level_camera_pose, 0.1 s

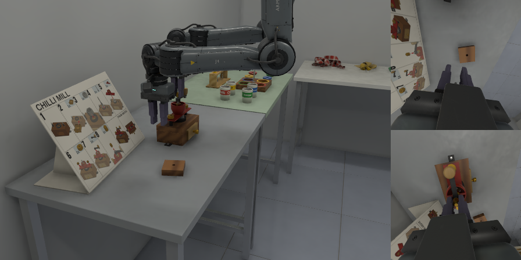R -67 400 1337, 0 100 0, 92 0 -38, 15. L -116 408 1064, 0 100 0, 92 0 -39, 25. Base. Camera 581, 0 38 92, 100 0 0
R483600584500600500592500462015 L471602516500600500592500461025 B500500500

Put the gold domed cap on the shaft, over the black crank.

R483601584500600500592500462000 L471602516500600501592500461025
